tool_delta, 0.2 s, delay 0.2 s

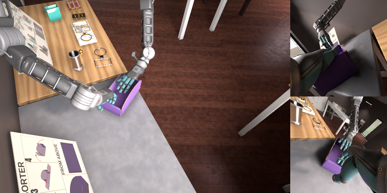R -138 752 478, 1 100 0, 50 -1 86, 40, tips 15 19 124, 21 74 126, 4 74 125, -12 74 122. L -39 835 652, -24 89 -39, 44 45 78, 28, tips 52 -105 74, 27 -143 97, 4 -153 102, -17 -145 98. Base. Camera 1607, 6 81 58, 100 -7 0

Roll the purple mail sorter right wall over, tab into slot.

R500500506500500500501t500500500i500499500m500499500r500500500 L505496487501498498501t502501501i500500500m500500500r500500500
